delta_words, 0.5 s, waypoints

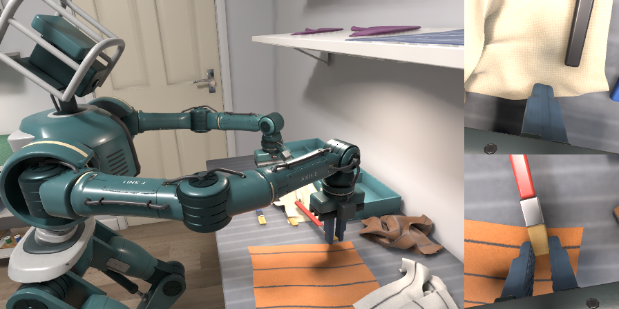R 207 465 568, 1 100 2, 95 -1 30, 17. L 103 485 881, 1 100 0, -99 1 -14, 0. Base. Camera 498, -3 39 92, 100 7 0

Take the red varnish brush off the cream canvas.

R left 20 up 9 near 56 cw 4 close 7 L down 4 tipaway 0 open 1 B500500500
